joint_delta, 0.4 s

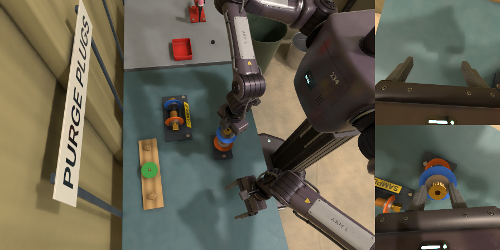R joints 106 12 -108 109 -72 9 161, 382 4 972, 0 0 -100, -42 91 0, 42. L joints 89 75 -114 134 -53 -43 -38, 414 261 914, 50 5 -87, 10 -100 0, 95. Torso joints 766. Base. Camera 615 379 1819, -9 -44 -89, -99 16 1

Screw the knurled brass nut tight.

R531490467504538520224500 L499500499500502499499500 B500500500
